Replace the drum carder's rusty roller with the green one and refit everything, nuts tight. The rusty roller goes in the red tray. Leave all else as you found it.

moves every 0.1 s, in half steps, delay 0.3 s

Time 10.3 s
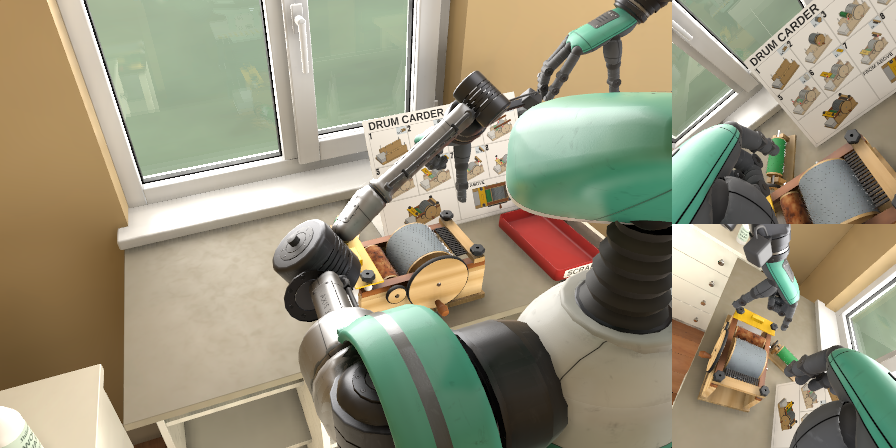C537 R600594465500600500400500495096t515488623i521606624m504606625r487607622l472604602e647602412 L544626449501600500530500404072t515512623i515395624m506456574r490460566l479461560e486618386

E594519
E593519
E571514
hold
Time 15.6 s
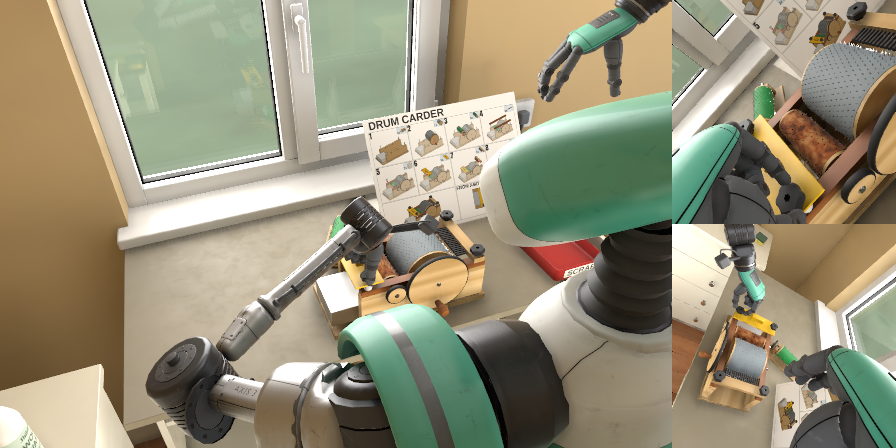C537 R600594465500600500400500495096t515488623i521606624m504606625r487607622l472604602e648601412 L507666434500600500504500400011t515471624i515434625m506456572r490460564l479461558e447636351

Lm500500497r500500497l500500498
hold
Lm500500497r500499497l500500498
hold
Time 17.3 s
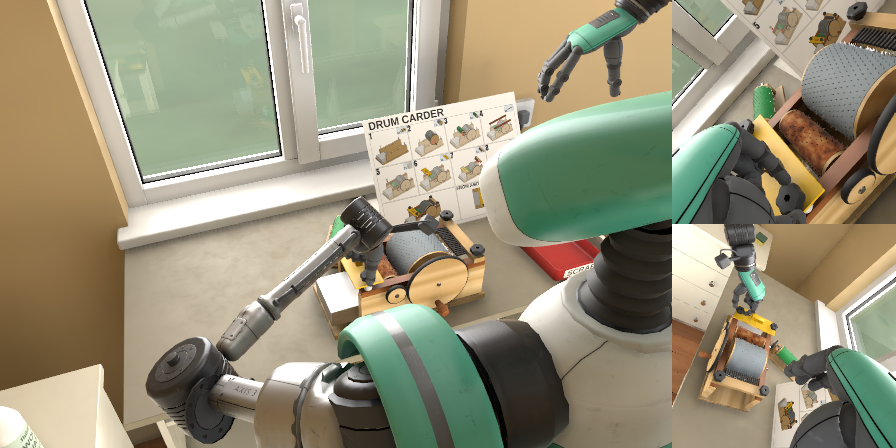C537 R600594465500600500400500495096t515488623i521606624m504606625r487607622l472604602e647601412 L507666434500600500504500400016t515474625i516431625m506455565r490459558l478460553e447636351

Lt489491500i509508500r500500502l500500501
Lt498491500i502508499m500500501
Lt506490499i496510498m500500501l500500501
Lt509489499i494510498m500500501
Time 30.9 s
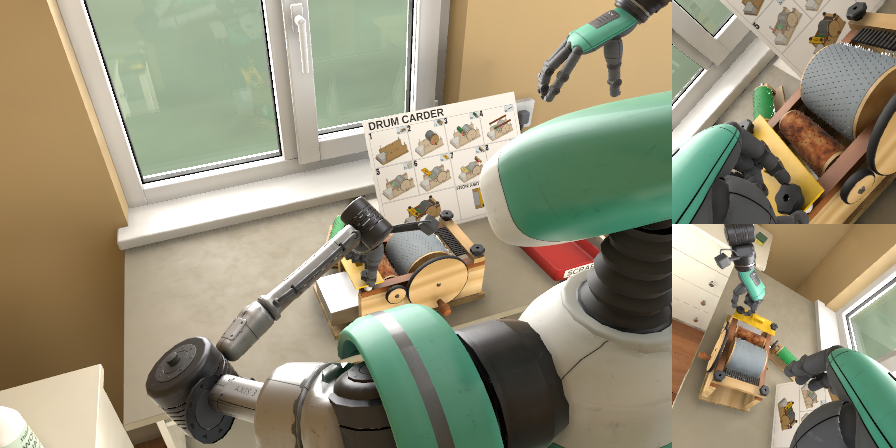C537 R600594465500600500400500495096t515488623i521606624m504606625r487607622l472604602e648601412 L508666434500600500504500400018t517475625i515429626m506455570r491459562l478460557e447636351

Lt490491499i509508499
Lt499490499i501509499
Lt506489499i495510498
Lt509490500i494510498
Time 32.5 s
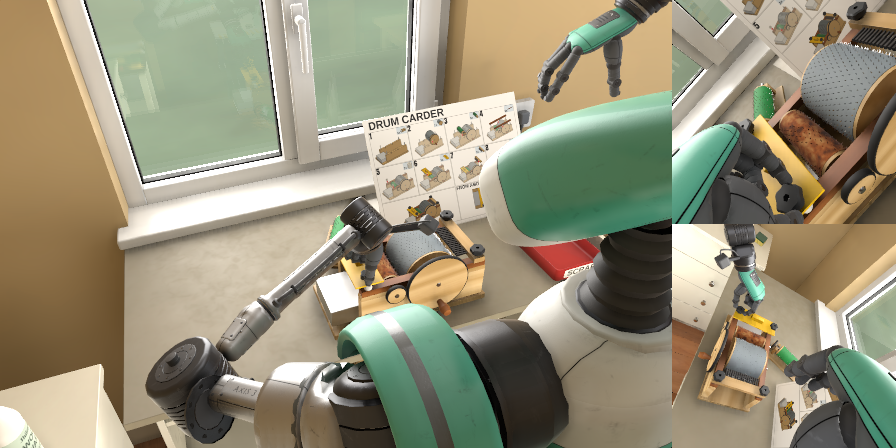C537 R600594465500600500400500495096t515488623i521606624m504606625r487607622l472604602e647601412 L507666434500600500504500400011t515471625i516434625m506455570r491459562l478460557e447636351

Lt494503500i505498500
Lt487499500i512502500
Lt483494500i515506500
Lt488491500i512508500
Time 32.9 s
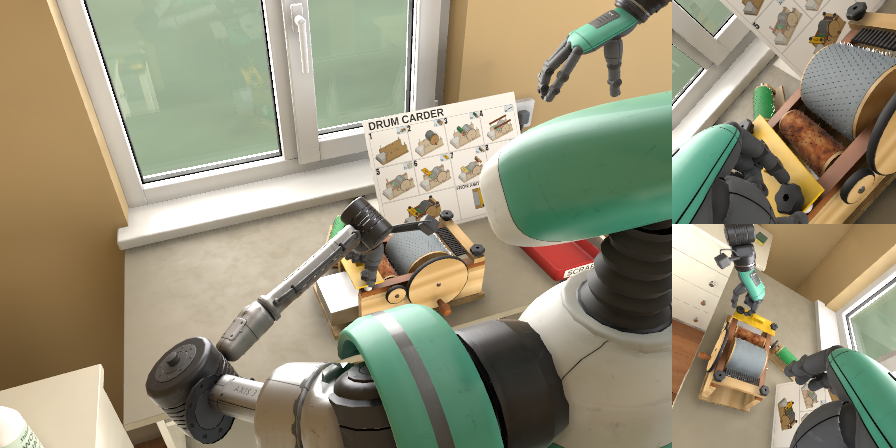C537 R600594465500600500400500495096t515488623i521606624m504606625r487607622l472604602e648601412 L508666434500600500504500400018t515475625i516429625m506455570r491459562l478460557e447636351

Lt496491499i504508499
Lt504489499i497509498
Lt508489499i494510498
Lt509493500i495507499
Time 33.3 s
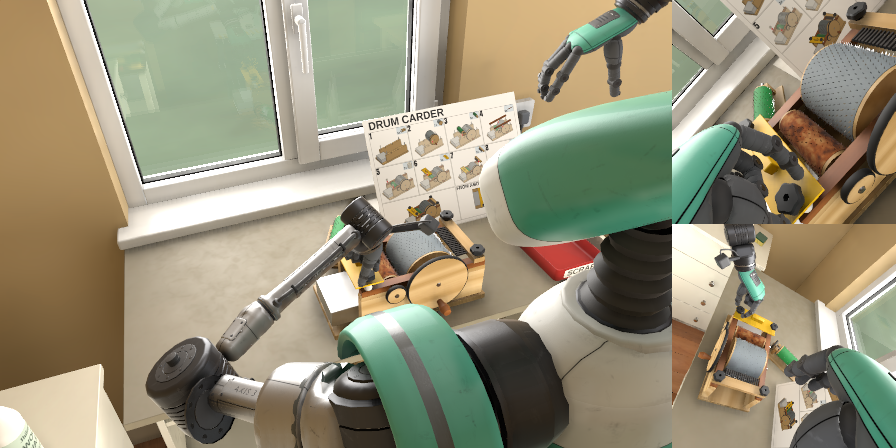C537 R600594465500600500400500495096t515488623i521606624m504606625r487607622l472604602e648601412 L507666434500600500504500400006t498468625i532437625m506455570r491459562l478460557e447636351

Lt509494500i496505499
Li496505498
Lt510494499i495505498
Lt511494498i494505497
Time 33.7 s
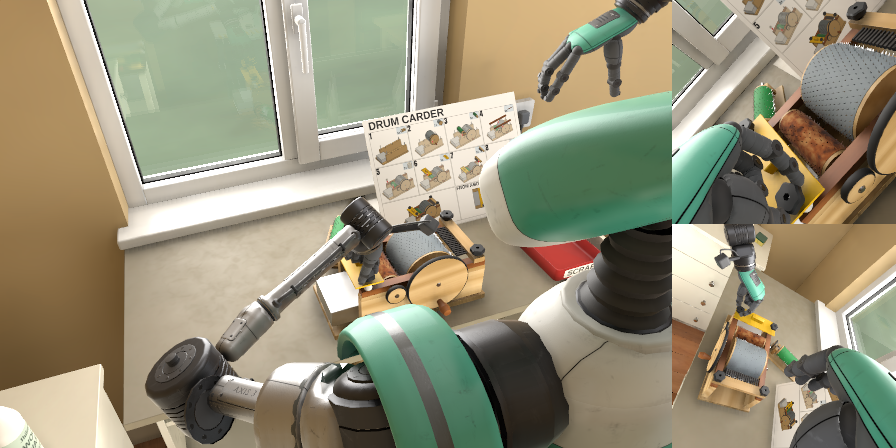C537 R600594465500600500400500495096t515488623i521606624m504606625r487607622l472604602e648601412 L507666434500600500504500400003t501466625i528440625m506455570r491459562l478460557e447636351

Lt512493497i494505497
Lt512492497i494506497
Li495507498
Lt509490498i496508498
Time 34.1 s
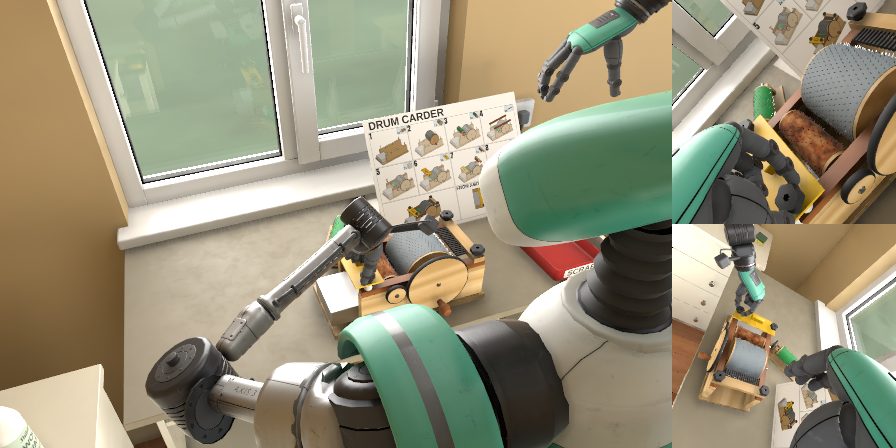C537 R600594465500600500400500495096t515488623i521606624m504606625r487607622l472604602e648601412 L507666434500600500504500400009t507470625i522436625m506455570r491459562l478460557e447636351

Lt504500500i497499500
Lt502503500i499496500
Lt500504500i500496500
Lt496503500i503497500
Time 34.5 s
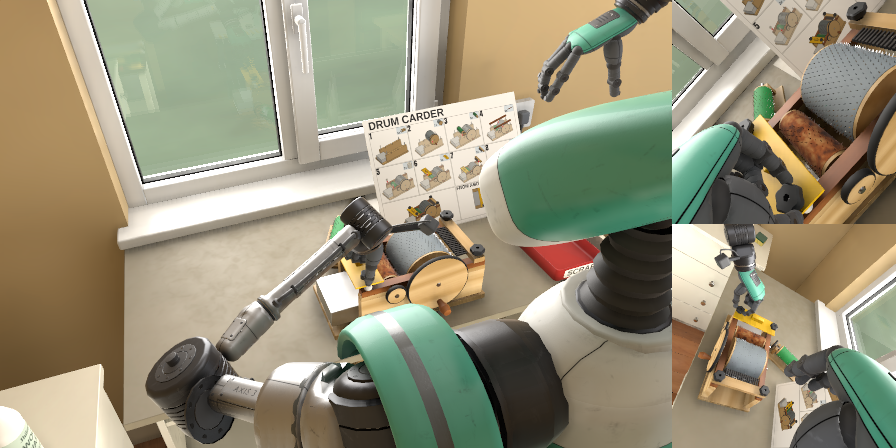C537 R600594465500600500400500495096t515488623i521606624m504606625r487607622l472604602e648601412 L507666434500600500504500400012t514472625i516433625m506455570r491459562l478460557e447636351

Lt491500500i509501500
Lt486495500i513505500
Lt487492500i513507500
Lt493492499i506507499
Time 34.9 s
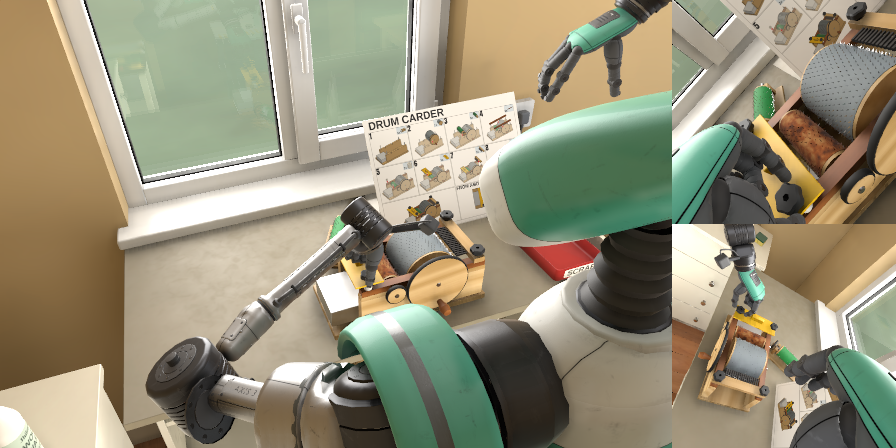C537 R600594465500600500400500495096t515488623i521606624m504606625r487607622l472604602e648601412 L507666434500600500504500400017t510475625i520430626m506455570r491459562l478460557e447636351

Lt502491500i499509499
Lt507490499i494510498
Lt508490499i494510498
Lt509493500i496505499
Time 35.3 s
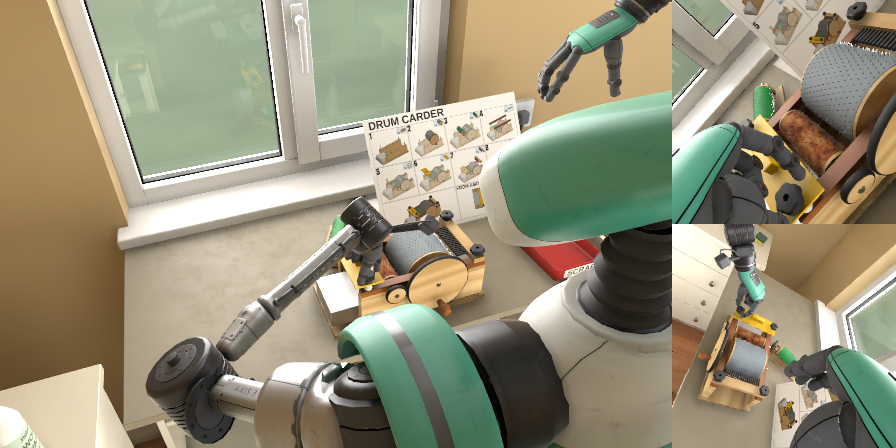C537 R600594465500600500400500495096t515488623i521606624m504606625r487607622l472604602e648601412 L507666434500600500504500400004t498467625i531439625m506455570r491459562l478460557e447636351

Lt509494500i497505498
hold
Lt509493499i497505498
hold
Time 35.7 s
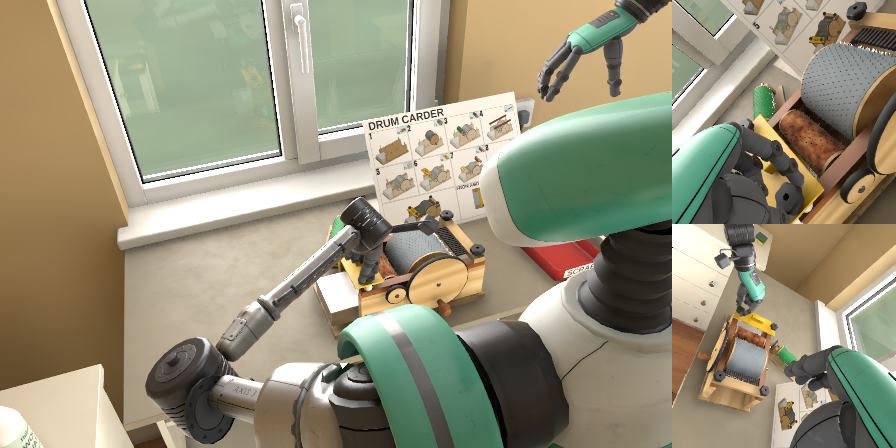C537 R600594465500600500400500495096t515488623i521606624m504606625r487607622l472604602e648601412 L507666434500600500504500400003t501466625i528441625m506455570r491459562l478460557e447636351

Li496505498
Lt508493499
hold
hold
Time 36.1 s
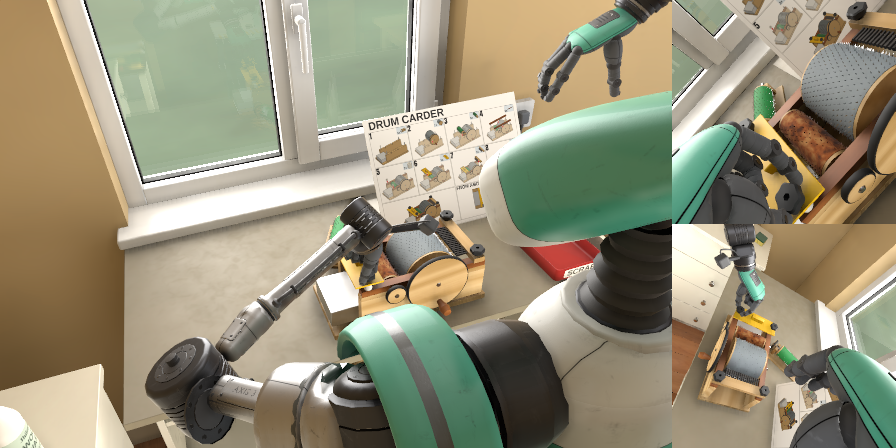C537 R600594465500600500400500495096t515488623i521606624m504606625r487607622l472604602e647601412 L507666434500600500504500400005t502467625i527439625m506455570r491459562l478460557e447636351

Lt503493499i499505498
Lt500499499i502499499
Lt497503500i503495500
Lt499504500i501495500
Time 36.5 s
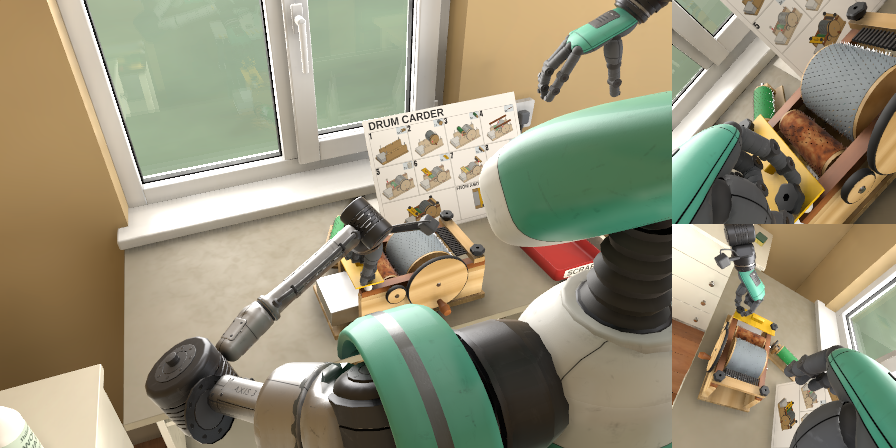C537 R600594465500600500400500495096t515488623i521606624m504606625r487607622l472604602e648601412 L507666434500600500504500400006t503468625i526438625m506455570r491459562l478460557e447636351

Lt504505500i496494500
Lt510505500i491495500
Lt512504500i489496500
Lt499500500i501501500
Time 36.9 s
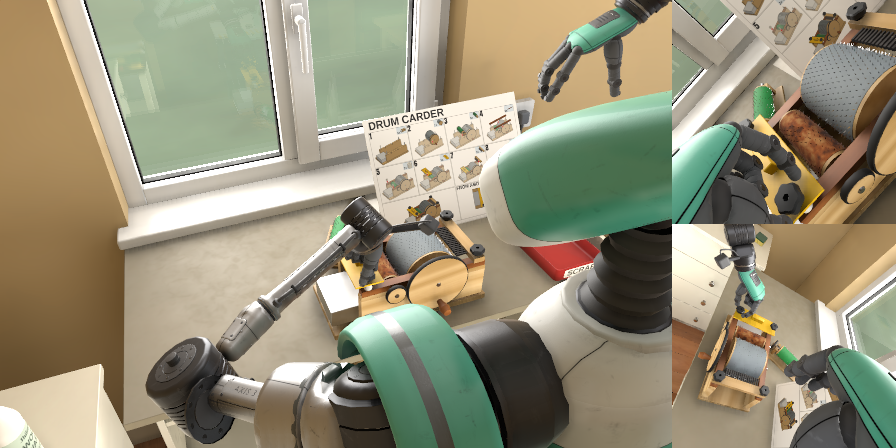C537 R600594465500600500400500495096t515488623i521606624m504606625r487607622l472604602e648601412 L508666434500600500504500400013t502472625i526433625m506455570r491459562l478460557e447636351

Lt501501500i498500500m500501502r500500501l500500501
Lt504502500i497500501m500501504r499501503l500500502
Lr499500502
Lt504492500i497502500r500500502l501501502
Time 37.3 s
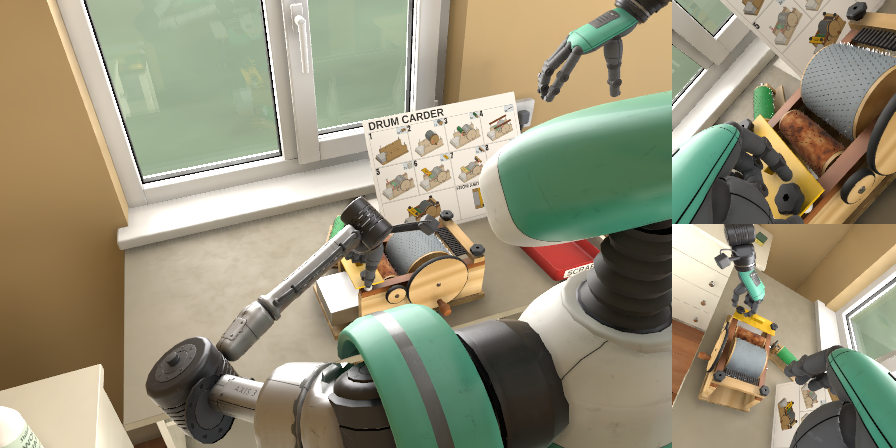C537 R600594465500600500400500495096t515488623i521606624m504606625r487607622l472604602e648601412 L507666434500600500504500400017t509475625i521430625m506456571r491459563l478460557e447636351

Lt501493500i499506500
Lt500493500i499506500r500500501
Lt500499499i500506499
Lt500494498
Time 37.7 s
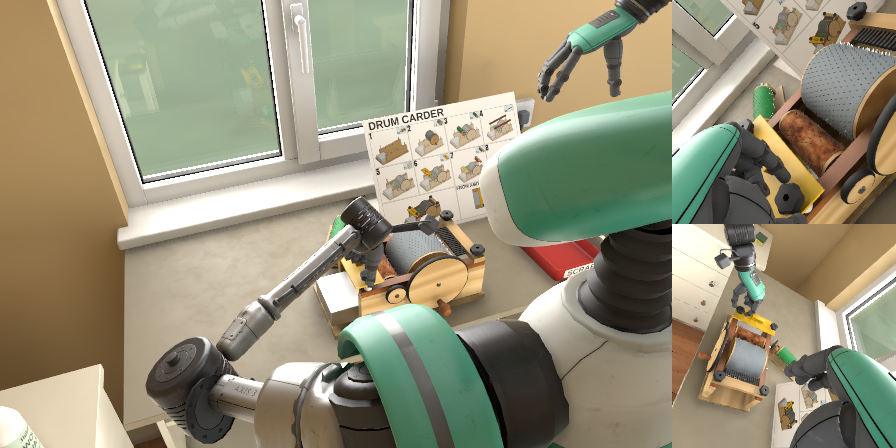C537 R600594465500600500400500495096t515488623i521606624m504606625r487607622l472604602e648601412 L508666434500600500504500400012t515472625i515432626m506457574r490460566l479461560e447636351

Lt501490497i501508497m500500497r500500497l500500498
hold
Li501507498m500500497r500500497l501500497
Lm500500497r500500497
Lt500491498m500500497r500500497l501500498
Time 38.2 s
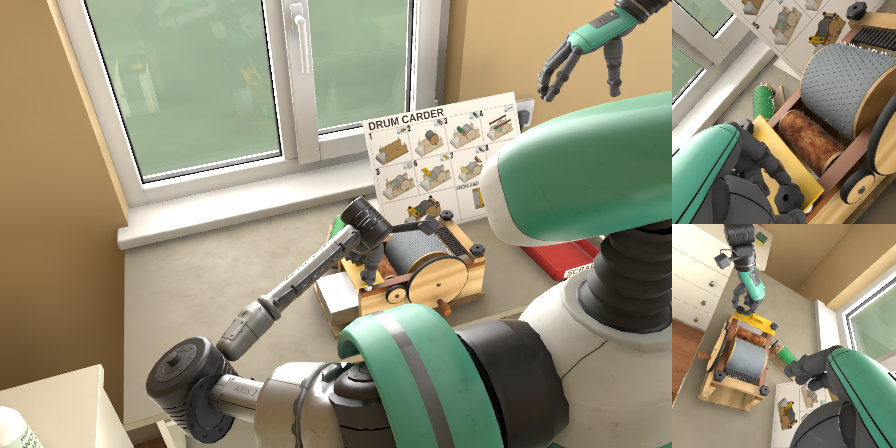C537 R600594465500600500400500495096t515488623i521606624m504606625r487607622l472604602e648601412 L508666434500600500504500400011t515471624i515433625m506456572r490460564l479461558e447636351

Lm500500497r500500497l500500498
hold
Lm500500497r500499498l500500498
hold
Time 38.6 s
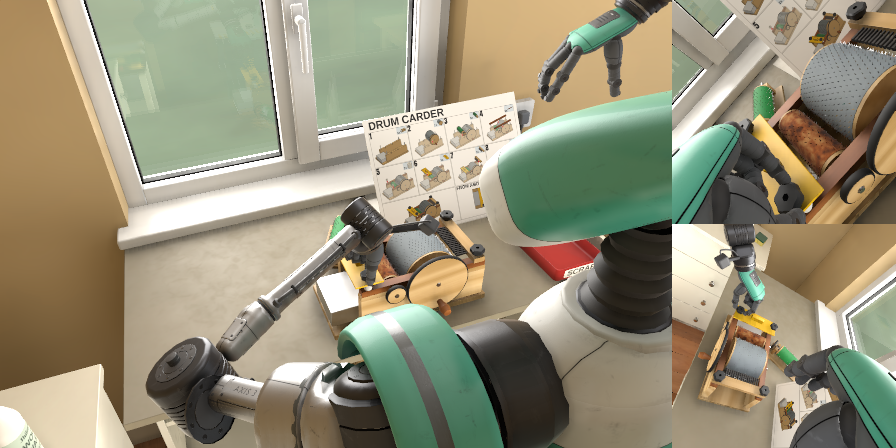C537 R600594465500600500400500495096t515488623i521606624m504606625r487607622l472604602e648601412 L508666434500600500504500400011t515471624i515433625m507456568r490460560l479461555e447636351

hold
Lm500499498r499499499l500499499
hold
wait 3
Lt500497499i500503499m500500501r500500501l500500501
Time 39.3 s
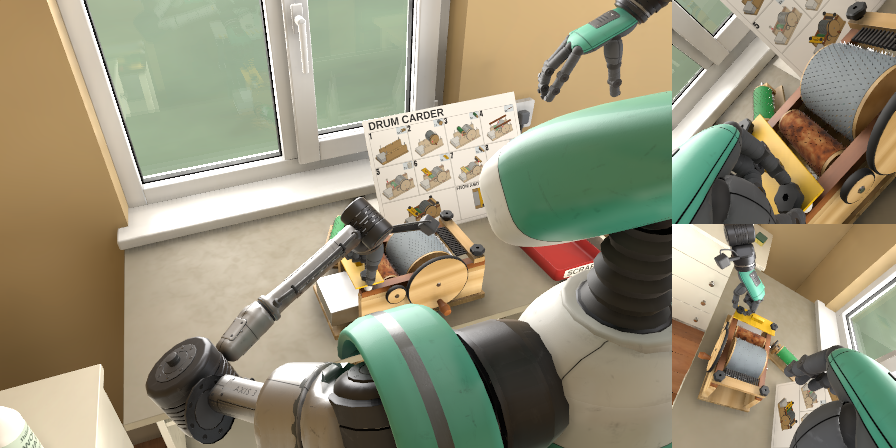C537 R600594465500600500400500495096t515488623i521606624m504606625r487607622l472604602e648601412 L508666434500600500504500400012t515471624i515433625m507455564r490459558l478460553e447636351

Lt500504500i500496500m500500502r500500502l500500502
Lt498505500i502495500m500500503r500501503
Lt492502500i507497500m500500503l501501502
Lt487497500i513502500r500500502l501501502
Lt485493500i514507500m500500502r500500502
Lt490492500i509508500m500500502l500500501
Lt498492500i502508500l500500501
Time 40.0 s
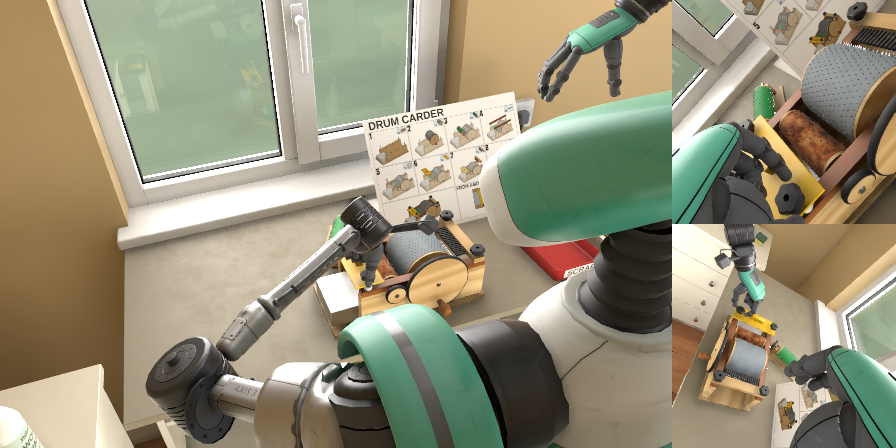C537 R600594465500600500400500495096t515488623i521606624m504606625r487607622l472604602e647601412 L507666434500600500504500400017t507474625i523429625m507455568r490459561l478461556e447636351

Lt505490500i497509499r500500501
Lt508490499i495509498m500500501
Lt508494500i496505499r500500501l501500501
Lt508495499i496504498
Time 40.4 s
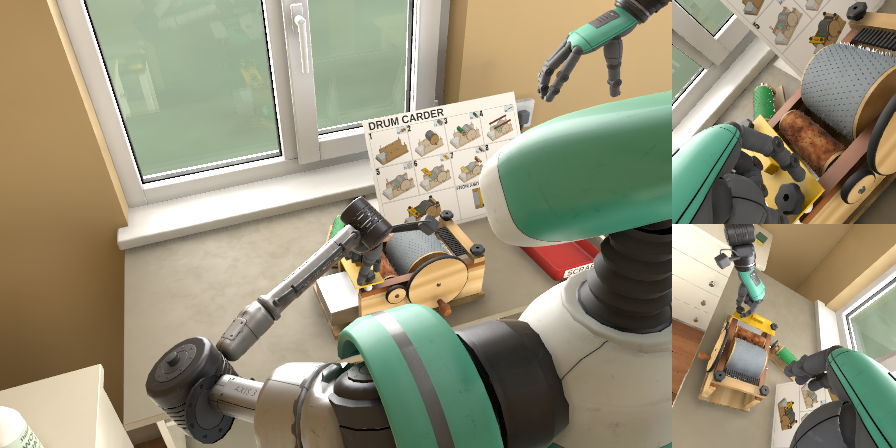C537 R600594465500600500400500495096t515488623i521606624m504606625r487607622l472604602e647601412 L507666434500600500504500400003t499466625i530440625m507455569r490460563l478461557e447636351

Lt509496499i495503498r500500501
Lt510495499i494503498
Lt511495498i494503498
Lt511494498i493504498m500500501
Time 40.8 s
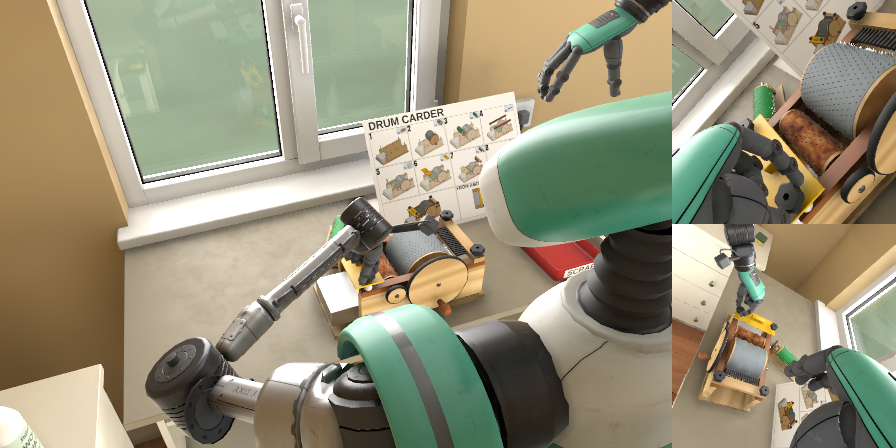C537 R600594465500600500400500495096t515488623i521606624m504606625r487607622l472604602e648601412 L507666434500600500504500400004t502467625i527439625m507455570r490460564l479461558e447636351

Lt511493498i493505498
Lt510492498i494506498
Lt508491498
Lt504500499i498498500
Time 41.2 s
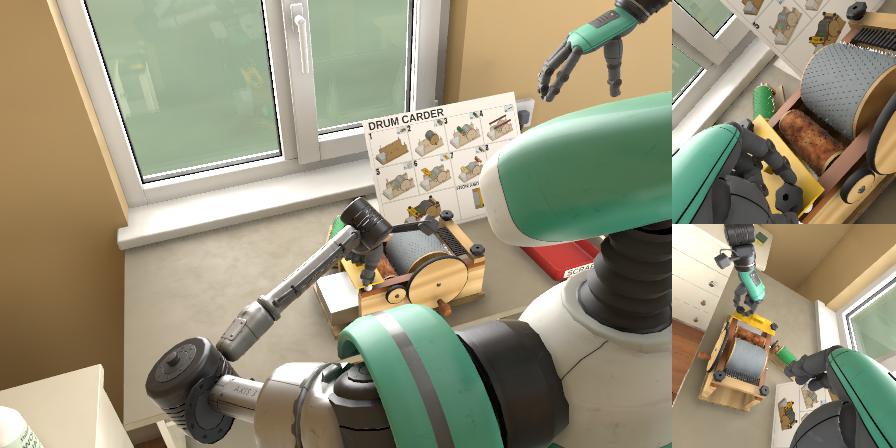C537 R600594465500600500400500495096t515488623i521606624m504606625r487607622l472604602e648601412 L508666434500600500504500400011t510471625i519434625m507455571r490460564l479461558e447636351

Lt502504499i499496500
Lt500504500i499495500
Lt495503500i504497500
Lt488499500i511501500
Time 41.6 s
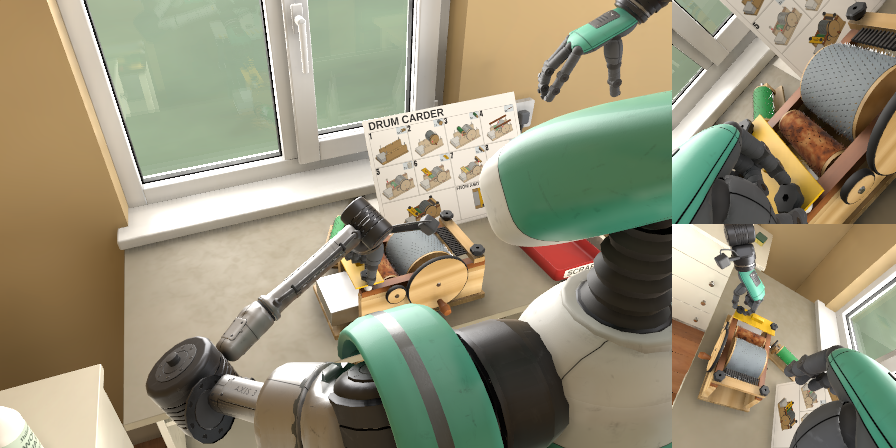C537 R600594465500600500400500495096t515488623i521606624m504606625r487607622l472604602e648601412 L508666434500600500504500400014t517472624i515432625m507455571r490460564l479461558e447636351

Lt483494500i515506500
Lt485492500i513508500
Lt494492500i506508500
Lt503491500i499508499
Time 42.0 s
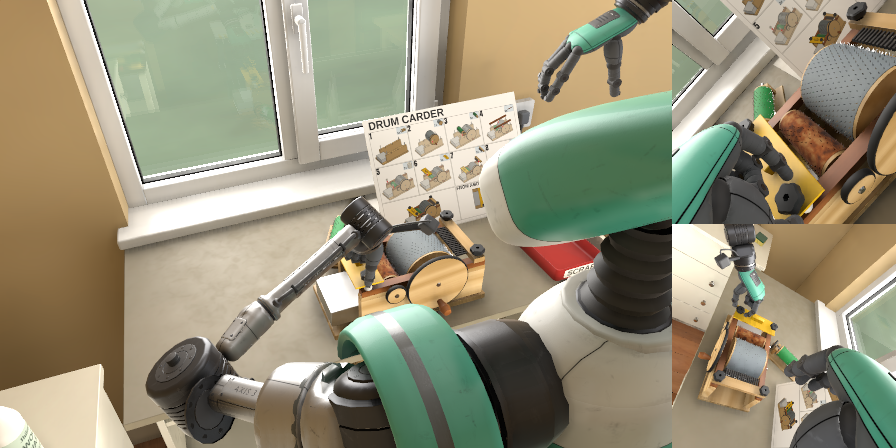C537 R600594465500600500400500495096t515488623i521606624m504606625r487607622l472604602e647601412 L507666434500600500504500400015t505473625i525431625m507455571r490460564l479461558e447636351

Lt508490499i495509498
Lt508493500i495506499
Lt508495500i496504499
Lt508495499i495504498
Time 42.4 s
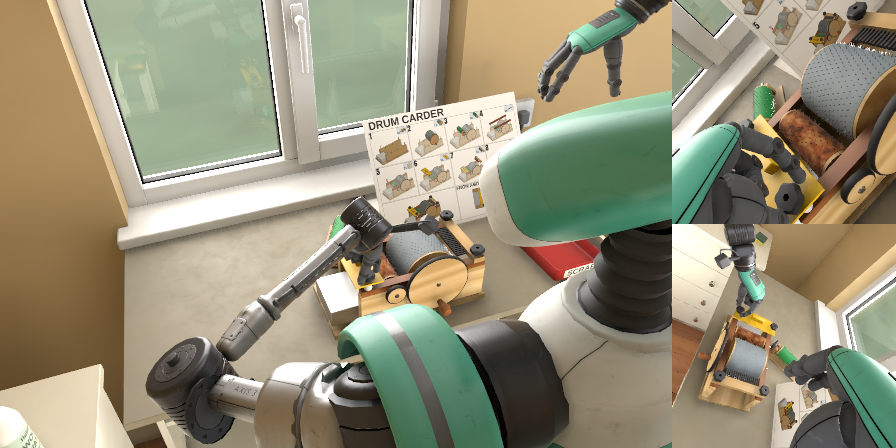C537 R600594465500600500400500495096t515488623i521606624m504606625r487607622l472604602e647601412 L507666434500600500504500400002t500465625i530441625m507455571r490460564l479461558e447636351

Lt509495499i495504498
Lt511495498i494503498
Lt512495498i494504498
Lt512494498i493505498
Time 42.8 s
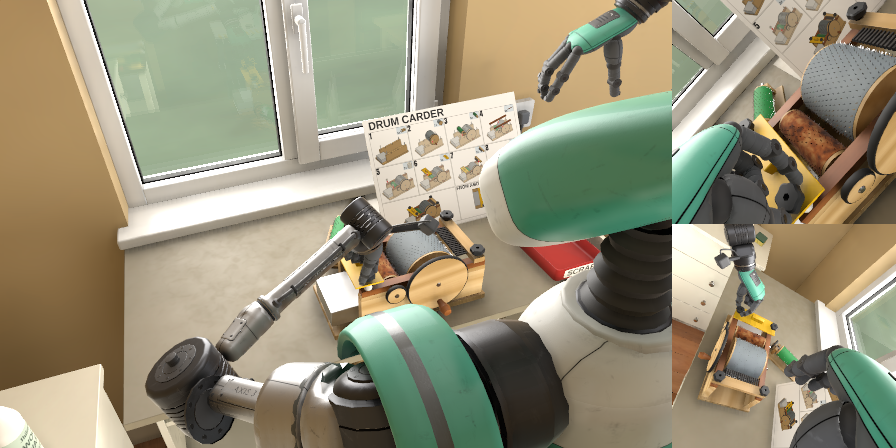C537 R600594465500600500400500495096t515488623i521606624m504606625r487607622l472604602e648601412 L507666434500600500504500400006t503468625i525438625m507455571r490460564l479461558e447636351

Lt511492498i494506498
Lt509491498i496507498
Lt505500500i497499500
Lt502502500i498497500
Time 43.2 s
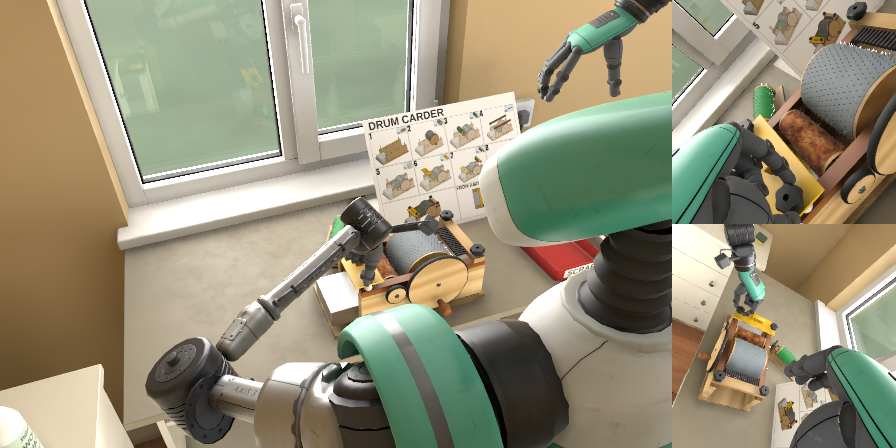C537 R600594465500600500400500495096t515488623i521606624m504606625r487607622l472604602e648601412 L507666434500600500504500400011t512471625i518434625m507455571r490460564l479461558e447636351

Lt501504500i498495500
Lt498504500i501496500
Lt491501500i508499500
Lt485496500i514504500
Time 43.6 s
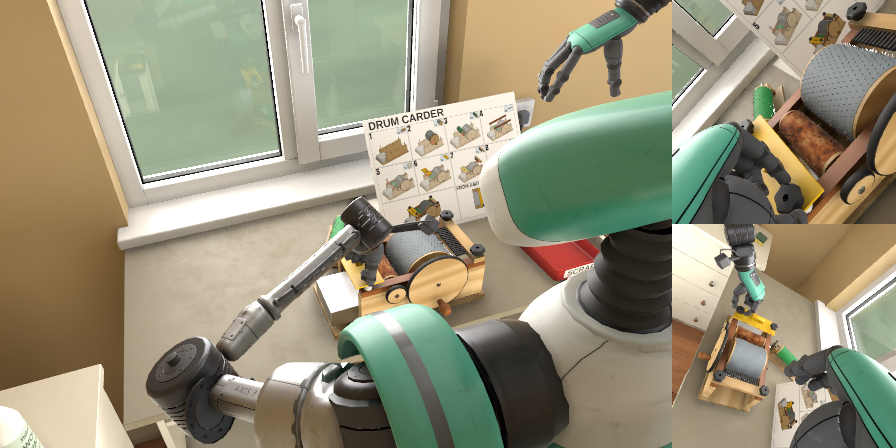C537 R600594465500600500400500495096t515488623i521606624m504606625r487607622l472604602e648601412 L508666434500600500504500400015t516473625i514431625m507455571r490460564l479461558e447636351

Lt484492500i515508500
Lt490491499i509508499
Lt499491499i502508499
Lt506491499i496509498
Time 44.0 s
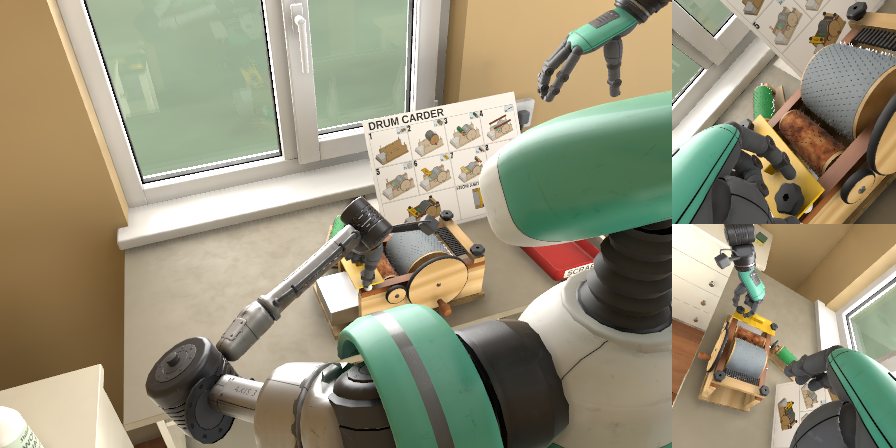C537 R600594465500600500400500495096t515488623i521606624m504606625r487607622l472604602e648601412 L507666434500600500504500400013t502472625i528433626m507455571r490460564l479461558e447636351

Lt508491499i495509498
Lt508494500i496505499
Lt508495500i496504499
Lt509496500i495503499
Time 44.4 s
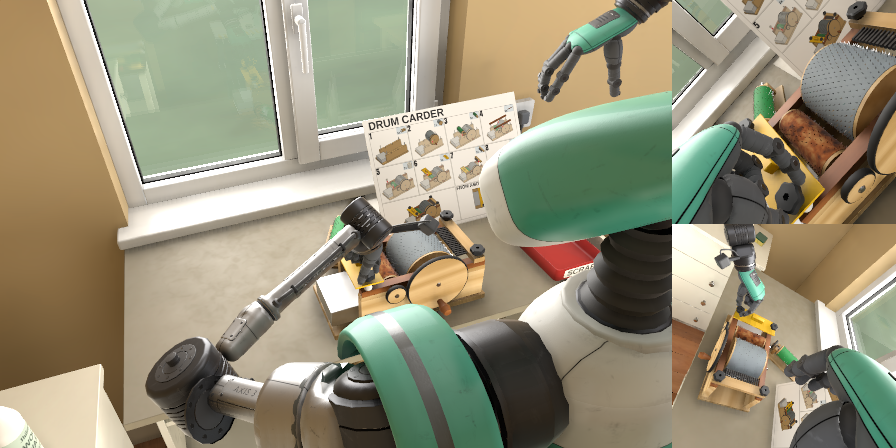C537 R600594465500600500400500495096t515488623i521606624m504606625r487607622l472604602e647601412 L507666434500600500504500400002t500465624i529441624m507455571r490460564l479461558e447636351

Lt510496499i494503498
Lt511495498i493503498
Lt512494498i493504498
Lt512493498i493505498
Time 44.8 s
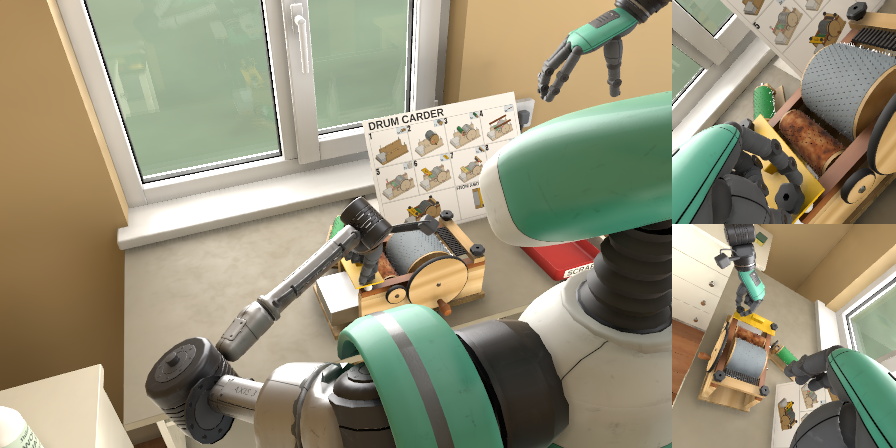C537 R600594465500600500400500495096t515488623i521606624m504606625r487607622l472604602e648601412 L507666434500600500504500400006t503468625i526438625m507455571r490460564l479461558e447636351

Lt511492498
Li497507498
Lt504501500i498498500
Lt502504499i498495500
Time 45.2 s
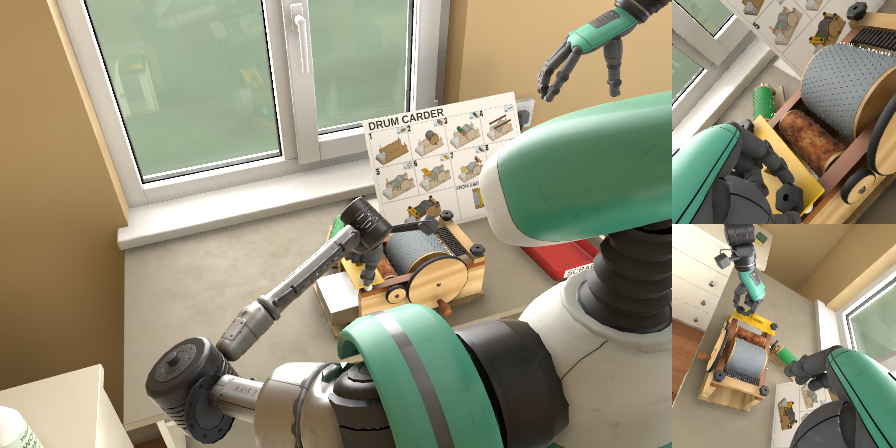C537 R600594465500600500400500495096t515488623i521606624m504606625r487607622l472604602e648601412 L507666434500600500504500400012t514471625i516434625m507455571r490460564l479461558e447636351

Lt500504500i499496500
Lt494503500i505498500
Lt487499500i512502500
Lt483494500i516506500
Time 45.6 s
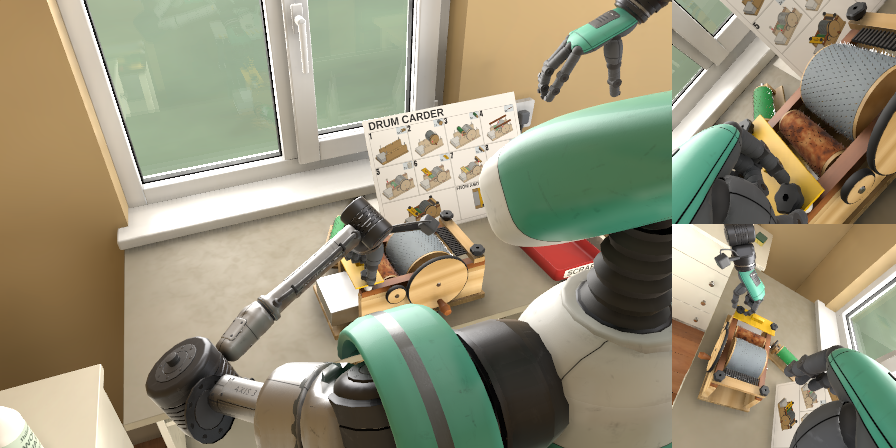C537 R600594465500600500400500495096t515488623i521606624m504606625r487607622l472604602e648601412 L508666434500600500504500400017t516475625i514429625m507455571r490460564l479461558e447636351

Lt487491500i512508500
Lt495491500i504508500
Lt504490500i498508499
Lt508490499i495509498
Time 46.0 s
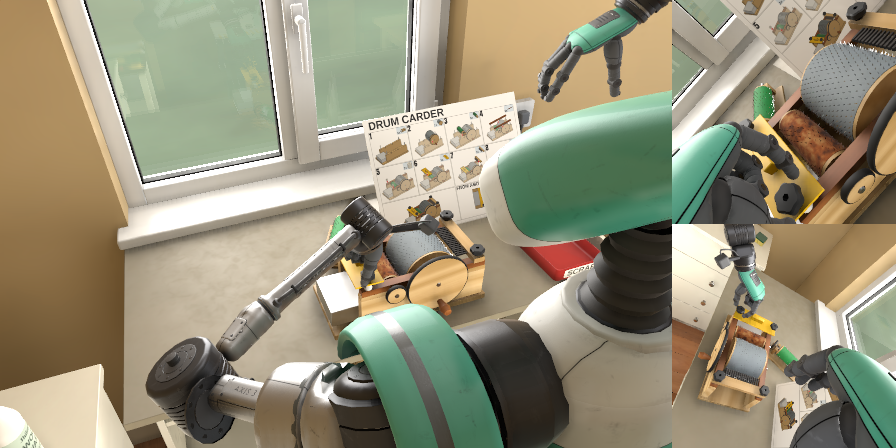C537 R600594465500600500400500495096t515488623i521606624m504606625r487607622l472604602e648601412 L507666434500600500504500400009t498469625i532436625m507455571r490460564l479461558e447636351

Lt509493500
Li496504499
Lt508495499i495503498
Lt510496499i494503498
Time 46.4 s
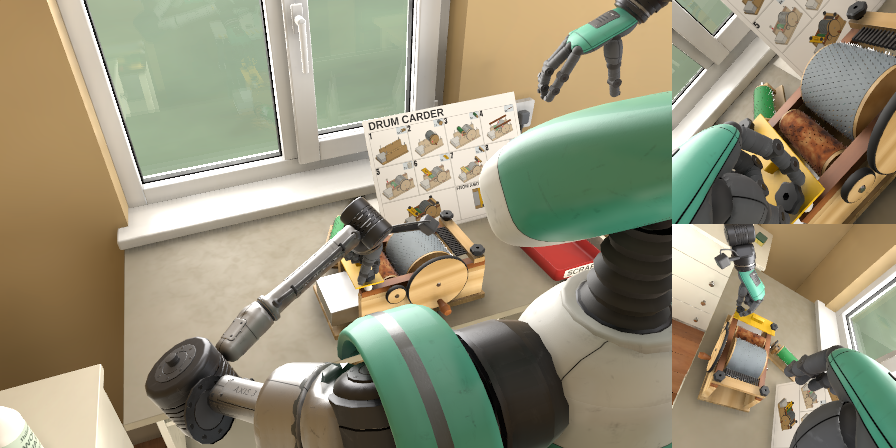C537 R600594465500600500400500495096t515488623i521606624m504606625r487607622l472604602e647601412 L507666434500600500504500400002t500465625i529441625m507455571r490460564l479461558e447636351

Lt511495498i494503498
Lt511495498i493504498
Lt512493498i493505498
Lt511492498i494506498
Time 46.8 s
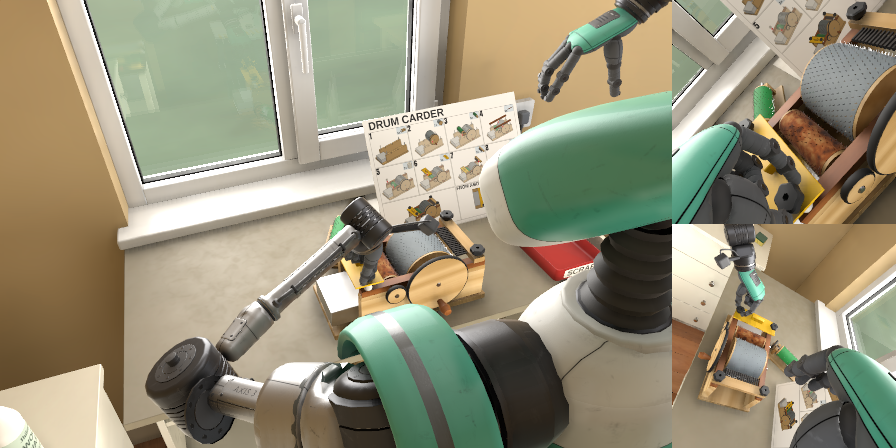C537 R600594465500600500400500495096t515488623i521606624m504606625r487607622l472604602e648601412 L507666434500600500504500400007t504469625i524437625m507455571r490460564l479461558e447636351

Lt510491498
Lt505500499i498499500
Lt503503499i499496500
Lt501504500i499495500
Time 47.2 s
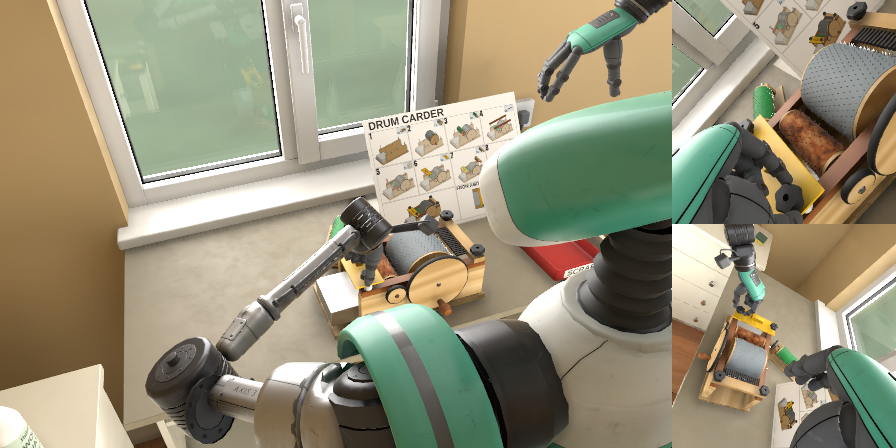C537 R600594465500600500400500495096t515488623i521606624m504606625r487607622l472604602e647601412 L507666434500600500504500400012t514471625i516434625m507455571r490460564l479461558e447636351

Lt496503500i502497500
Lt489500500i509500500
Lt484496500i515505500
Lt485492500i515508500
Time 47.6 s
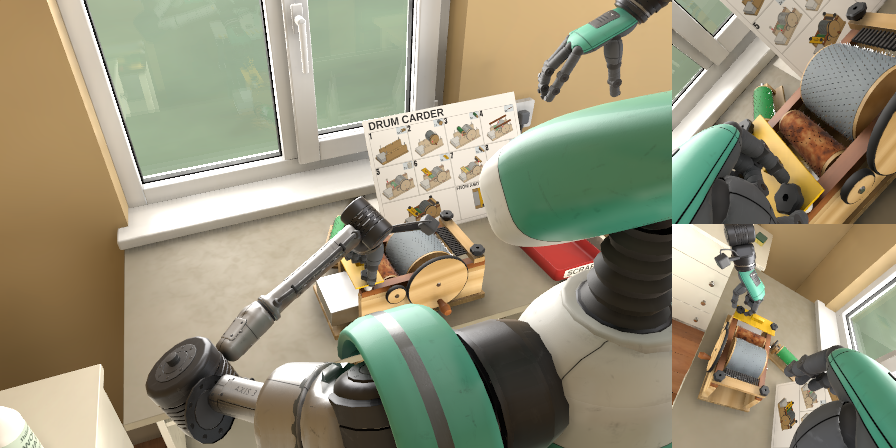C537 R600594465500600500400500495096t515488623i521606624m504606625r487607622l472604602e648601412 L508666434500600500504500400017t516475625i515429625m507455571r490460564l479461558e447636351

Lt492492500i508508500
Lt501491500i500508499
Lt506490499i494509498
Lt507491499i494509498
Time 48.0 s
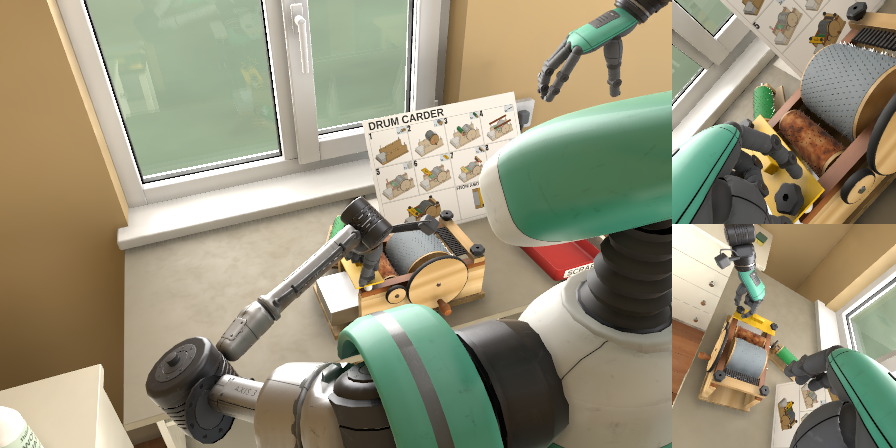C537 R600594465500600500400500495096t515488623i521606624m504606625r487607622l472604602e648601412 L507666434500600500504500400008t498469625i532436625m507455571r490460564l479461558e447636351

Lt508494500i496504499
Lt508495500i496504499
Lt509496499i495503498
Lt511495499i495503498
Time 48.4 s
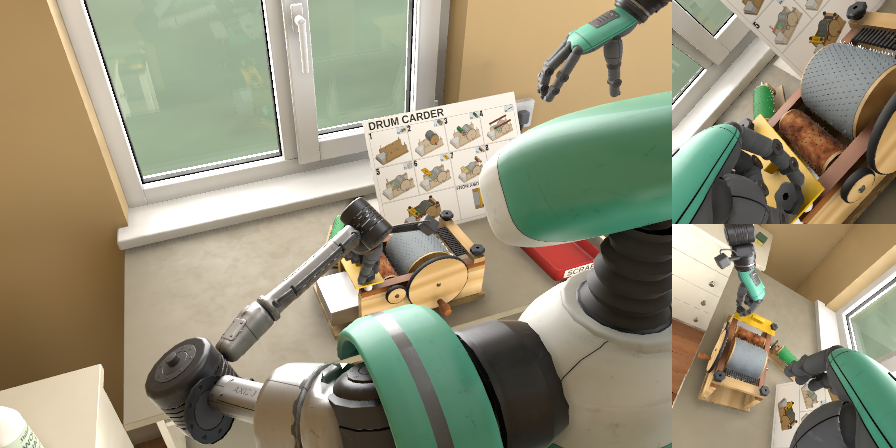C537 R600594465500600500400500495096t515488623i521606624m504606625r487607622l472604602e648601412 L507666434500600500504500400003t500466625i528440625m507455571r490460564l479461558e447636351

Lt512495498i494503498
Lt512494498i493504498
Lt511493498i493505498
Lt510492498i495507498
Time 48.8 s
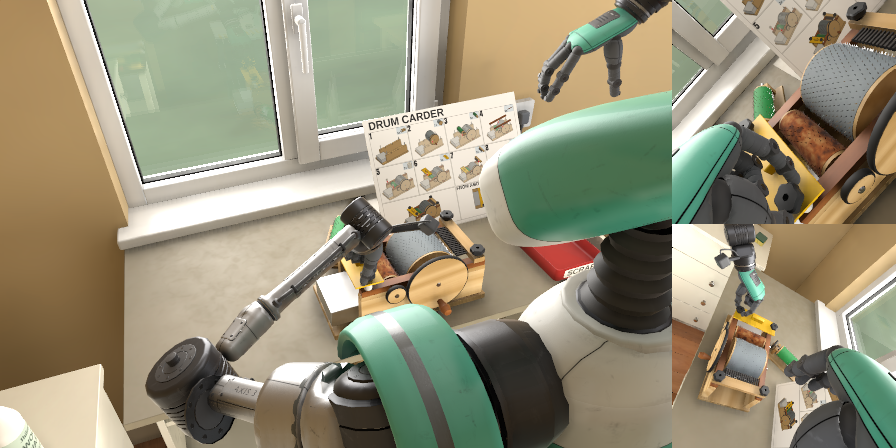C537 R600594465500600500400500495096t515488623i521606624m504606625r487607622l472604602e648601412 L507666434500600500504500400009t507470625i522436625m507455571r490460564l479461558e447636351

hold
Lt504502499i498498500
Lt502504499i499495500
Lt499504500i500496500
